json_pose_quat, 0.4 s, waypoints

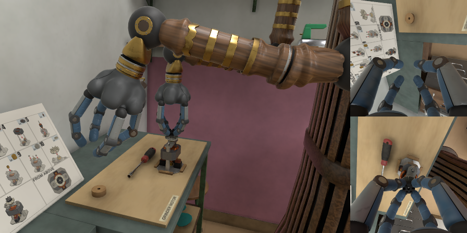R 454 -38 167, 0 0 -100, -90 44 0, 25, tips 0 -23 178, 23 1 178, -1 22 178, -22 -2 178. L 521 343 247, 41 10 -91, -64 -68 -36, 43, tips 0 31 179, 31 0 179, 0 -31 179, -31 0 179. Base. Camera 199 815 471, 26 -93 -27, -96 -29 4
{"right": {"position": [0.454, -0.038, 0.167], "rotation": [0.001, 0.527, -0.850, -0.001], "gripper": 0.025, "thumb": [0.000, -0.023, 0.178], "index": [0.023, 0.001, 0.178], "middle": [-0.001, 0.022, 0.178], "ring": [-0.022, -0.002, 0.178]}, "left": {"position": [0.521, 0.343, 0.247], "rotation": [0.128, -0.899, 0.381, -0.172], "gripper": 0.043, "thumb": [0.000, 0.031, 0.179], "index": [0.031, 0.000, 0.179], "middle": [0.000, -0.031, 0.179], "ring": [-0.031, 0.000, 0.179]}, "base": [0.000, 0.000, 0.000]}

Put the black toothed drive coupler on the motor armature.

{"right": {"position": [0.454, -0.038, 0.161], "rotation": [0.001, 0.480, -0.877, -0.001], "gripper": 0.009, "thumb": [0.001, -0.004, 0.167], "index": [-0.007, -0.002, 0.159], "middle": [0.000, -0.005, 0.161], "ring": [0.006, 0.001, 0.162]}, "left": {"thumb": [0.000, 0.032, 0.179]}}
